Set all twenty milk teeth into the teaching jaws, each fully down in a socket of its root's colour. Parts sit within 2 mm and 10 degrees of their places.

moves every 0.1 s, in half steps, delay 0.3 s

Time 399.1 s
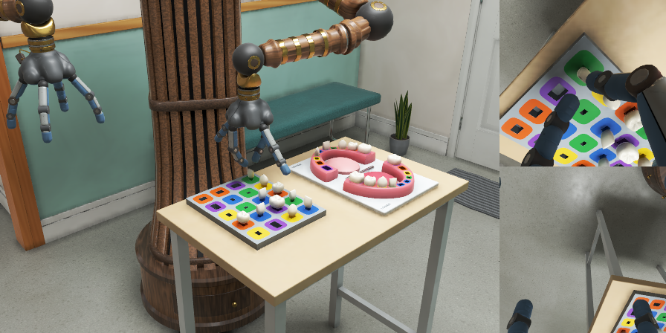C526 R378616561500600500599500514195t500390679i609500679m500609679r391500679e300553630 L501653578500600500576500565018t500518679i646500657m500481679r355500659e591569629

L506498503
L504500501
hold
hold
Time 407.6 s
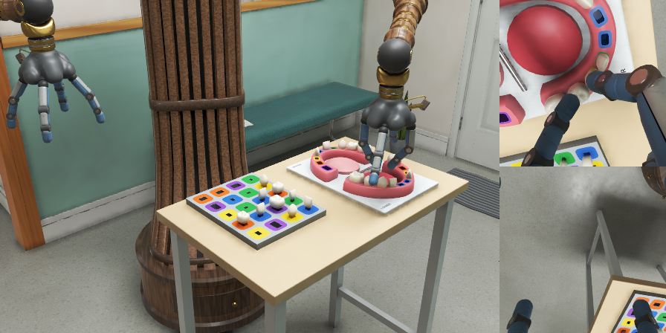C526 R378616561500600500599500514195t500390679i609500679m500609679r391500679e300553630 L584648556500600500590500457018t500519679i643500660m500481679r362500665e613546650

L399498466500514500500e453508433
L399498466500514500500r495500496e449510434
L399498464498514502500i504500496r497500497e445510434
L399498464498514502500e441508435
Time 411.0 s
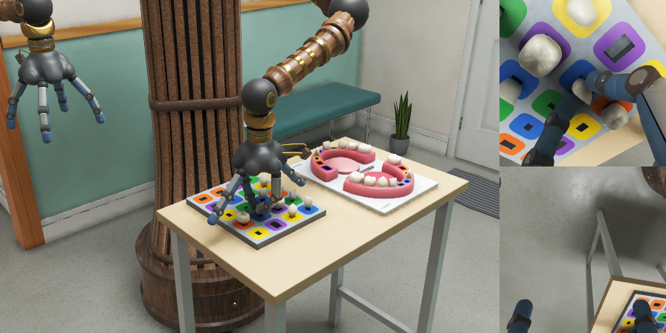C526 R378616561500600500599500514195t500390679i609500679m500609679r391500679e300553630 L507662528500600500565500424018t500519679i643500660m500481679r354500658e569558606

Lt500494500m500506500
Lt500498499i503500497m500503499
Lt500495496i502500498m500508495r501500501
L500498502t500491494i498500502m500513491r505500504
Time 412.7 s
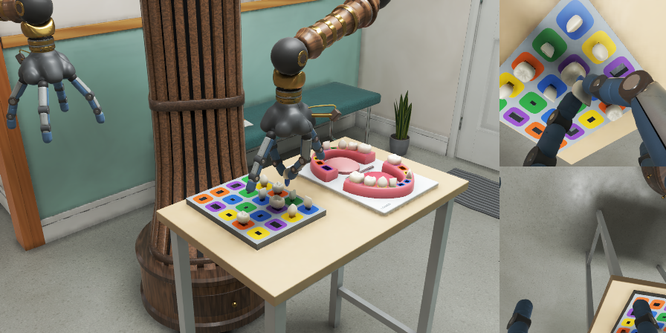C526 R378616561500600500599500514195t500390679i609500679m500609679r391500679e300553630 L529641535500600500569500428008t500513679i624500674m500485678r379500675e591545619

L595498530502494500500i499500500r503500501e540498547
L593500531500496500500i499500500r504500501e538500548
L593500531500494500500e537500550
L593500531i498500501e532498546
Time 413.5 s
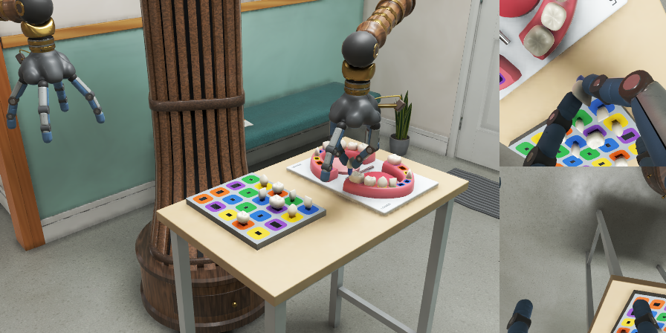C526 R378616561500600500599500514195t500390679i609500679m500609679r391500679e300553630 L568641547500600500574500433008t500513679i619500676m500485678r385500677e609543641

L591502531e519498540
L586504529500496500500e517500536
L576506527500494500500
L555510519500494498500
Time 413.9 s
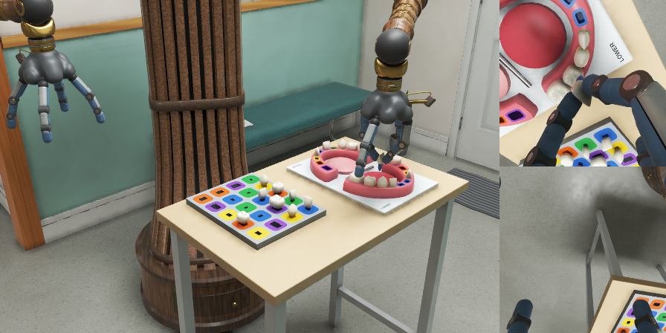C526 R378616561500600500599500514195t500390679i609500679m500609679r391500679e300553630 L591641554500600500577500437008t500513679i616500677m500485678r385500677e616542654

L532512512500496498500
L513510506
hold
hold
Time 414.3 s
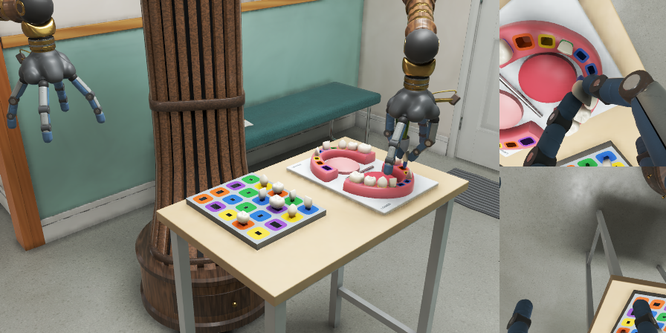C526 R378616561500600500599500514195t500390679i609500679m500609679r391500679e300553630 L606643559500600500580500439008t500513679i616500677m500485678r385500677e618544660

L500496502
L500498502
L498510500
L496522500
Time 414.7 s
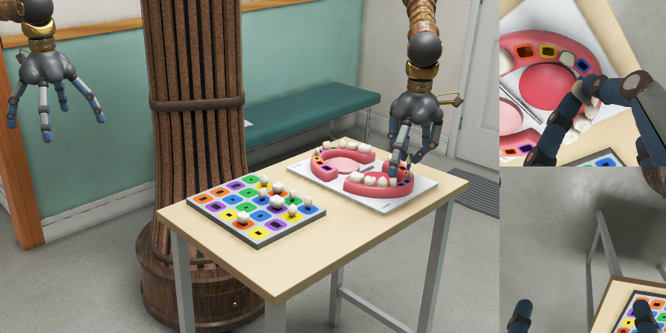C526 R378616561500600500599500514195t500390679i609500679m500609679r391500679e300553630 L607644560500600500580500440008t500513679i616500677m500485678r385500677e618544660

L498530500
L500530500e491518489
L498528502e493512489
L499524504
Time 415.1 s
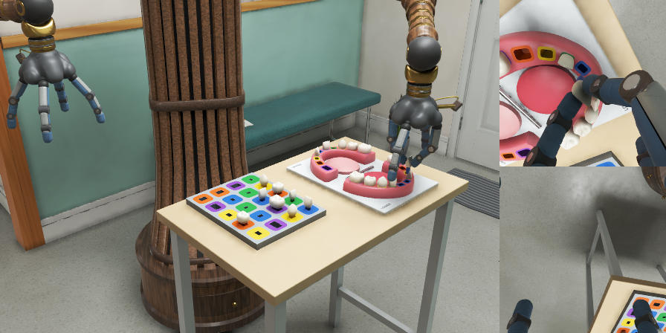C526 R378616561500600500599500514195t500390679i609500679m500609679r391500679e300553630 L607648559500600500580500440008t500513679i616500677m500485678r385500677e618546659

L498524502
L498522500
L498524502
L498524502
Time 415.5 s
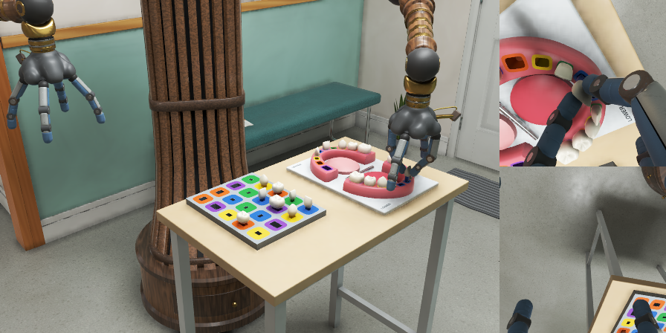C526 R378616561500600500599500514195t500390679i609500679m500609679r391500679e300553630 L607655559500600500580500440008t500513678i616500677m500485678r385500677e616550658

L498518502
hold
hold
L500502504t500493496m500511494
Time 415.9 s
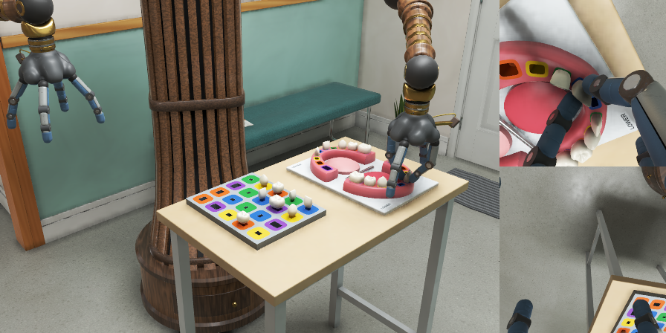C526 R378616561500600500599500514195t500390679i609500679m500609679r391500679e300553630 L607658559500600500580500440008t500513678i616500677m500485678r385500677e616552657

L500498502t500497499m500504499
L498492502t500501500m500499500
L496482502t500501500m500499500
L488464501t500502499m500498499
L474452499500502500500t500503500i502500499m500497500r498500499e501474494
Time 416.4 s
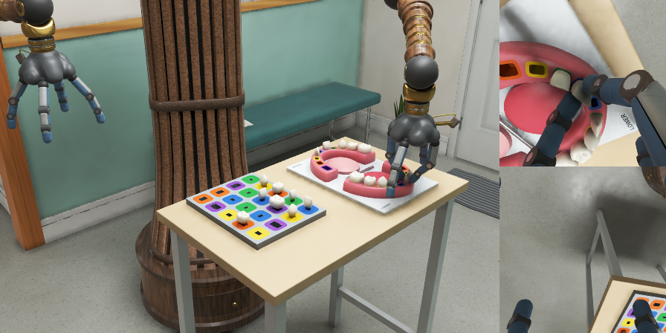C526 R378616561500600500599500514195t500390679i609500679m500609679r391500679e300553630 L607658559500600500580500440010t500514679i616500677m500484679r385500677e616552658

L447456497500506500500t500504500i515500492r484500492e498474484
L420470492500506500500i520500489r479500489e490484471
L406484492500506502500t500502500i520500488m500499500r483500490e485496464
L404490490500506502500i516500489r484500489e483500464
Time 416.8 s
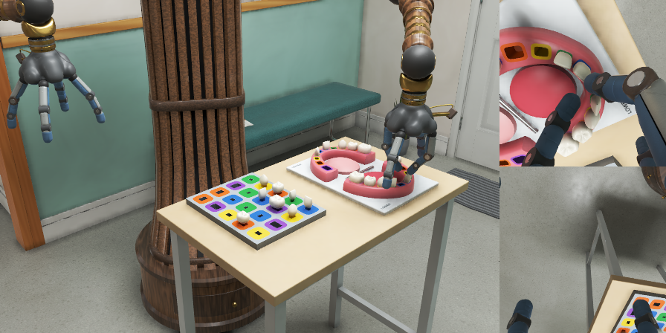C526 R378616561500600500599500514195t500390679i609500679m500609679r391500679e300553630 L601649559500600500579499438016t500517679i620500675m500482678r381500675e617547657

L404496492500506500500i510500492r489500491e479508458
L404498492500506500500i506500494r491500493e476508457
L404498492500506502500i504500496e474508455
L404498492500506502500i505500496r495500496e472508455
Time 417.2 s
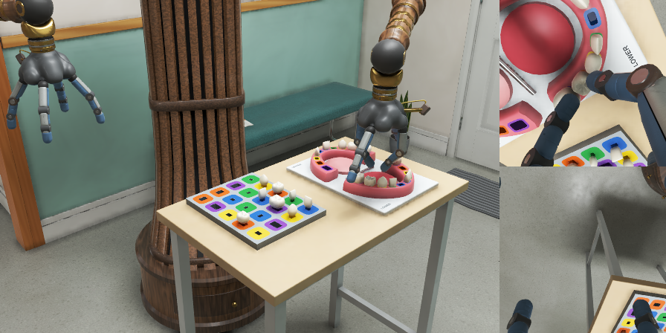C526 R378616561500600500599500514195t500390679i609500679m500609679r391500679e300553630 L582647556500600500576500435018t500519679i641500662m500481678r360500663e615546653

L404498490500504500500i503500497r498500498e467506450
L404500492500504500500i504500496
L404500492500506500500r498500498
L406498492500506502500
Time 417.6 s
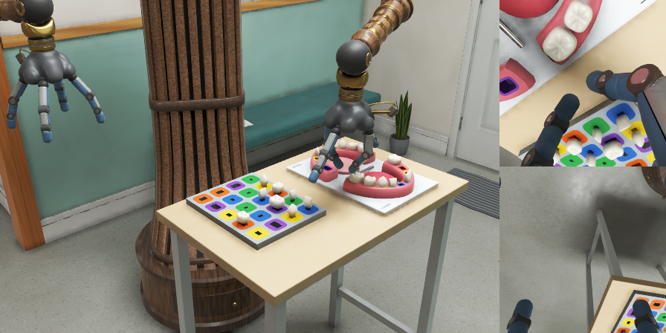C526 R378616561500600500599500514195t500390679i609500679m500609679r391500679e300553630 L559647553500600500573500432018t500519679i644500659m500481678r355500659e608547641

L406498492500506502500e457506447
L406498492500506500500e453504445
L406500490498506500500e449510446
L406502492498506500500e447510448
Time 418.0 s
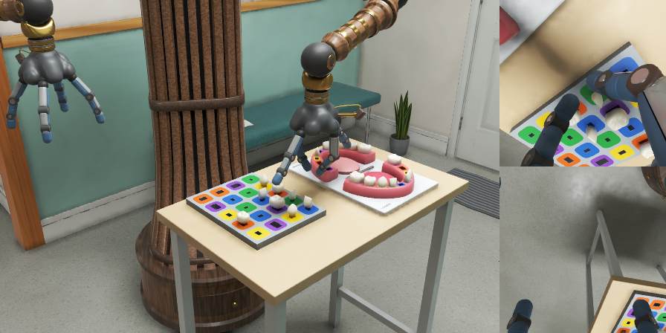C526 R378616561500600500599500514195t500390679i609500679m500609679r391500679e300553630 L538647551500600500570500429018t500519679i646500657m500481679r356500659e600549630

L412508493500506502500
L425514493500506502500
L449522496
L474522499498504500500
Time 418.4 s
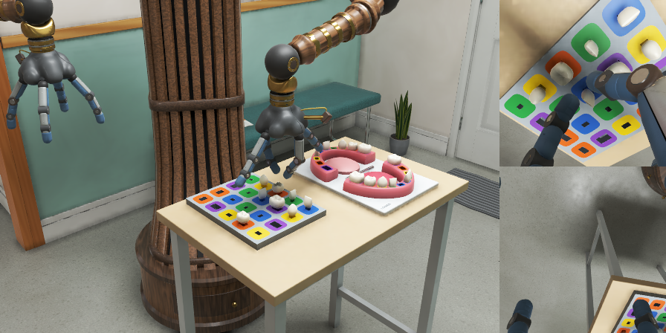C526 R378616561500600500599500514195t500390679i609500679m500609679r391500679e300553630 L517648548500600500567500426018t500519679i646500657m500481679r356500659e589551619

L490514501
hold
hold
hold
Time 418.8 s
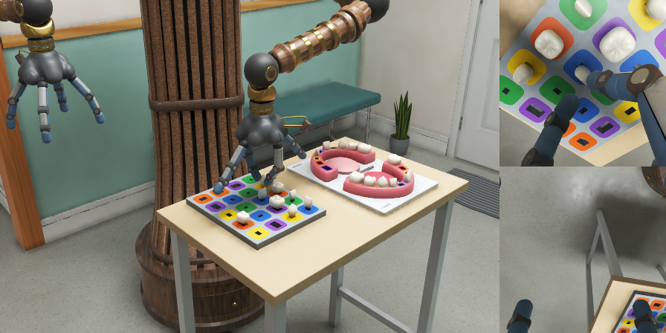C526 R378616561500600500599500514195t500390679i609500679m500609679r391500679e300553630 L509653548500600500565500424018t500519679i646500657m500481679r356500659e584554616

L502520502
L502540502e488522498
L502540502e488522498
R502498502 L502528504e490514497
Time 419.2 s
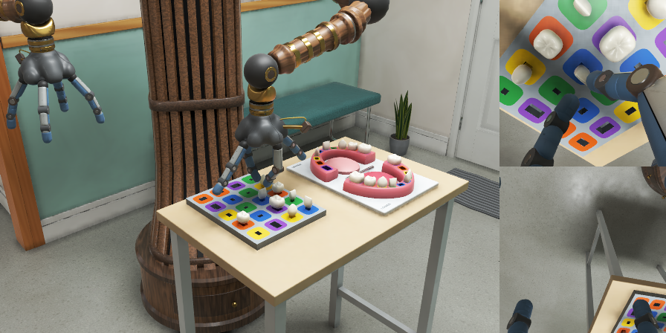C526 R378616561500600500599500514195t500390679i609500679m500609679r391500679e300553630 L509655547500600500565500424018t500519679i646500657m500481679r356500659e583555616

L500514504
hold
hold
hold
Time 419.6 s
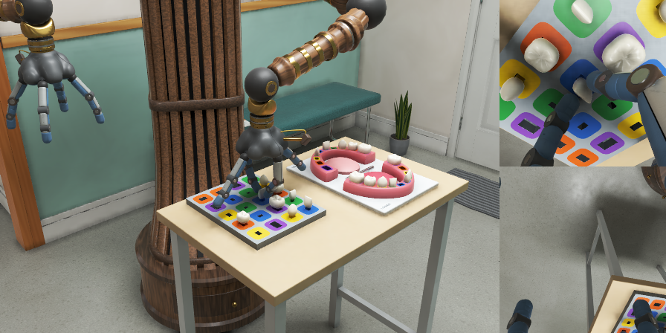C526 R378616561500600500599500514195t500390679i609500679m500609679r391500679e300553630 L509661547500600500565500424018t500519679i646500657m500481679r356500659e582558616

L502502502t500498500m500502500r498500498
Lt500496500m500504500
Lt500496500m500504500
Lt500495500m500505500
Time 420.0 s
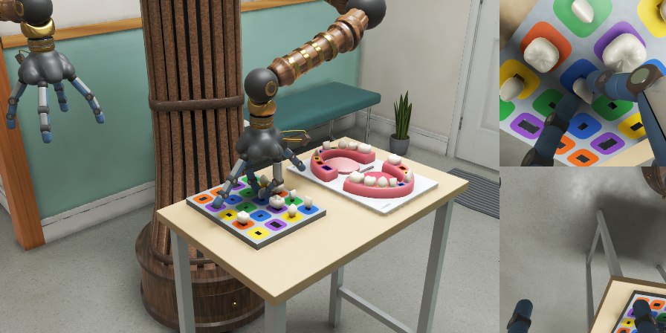C526 R378616561500600500599500514195t500390679i609500679m500609679r391500679e300553630 L509662547500600500565500424018t500519679i646500657m500481679r356500659e582559616

Lt500495500m500505500
Lt500499499i499500501m500503498r498500498
L502490502t500496496i496500504m500508494r500500499
L502478502t500492494i493500506m500514491r504500503
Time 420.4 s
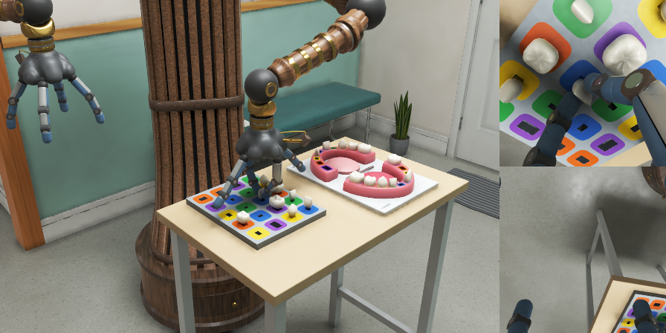C526 R378616561500600500599500514195t500390679i609500679m500609679r391500679e300553630 L509662547500600500565500424010t500514679i646500657m500485679r356500660e582559616

L502458502500498500500t500490494i492500506r507500506
L505438507500496500500i492500506r506500505
L517426526500494500500i492500506r505500503e530462512
L534424546500494500500i492500505r505500503e548458528
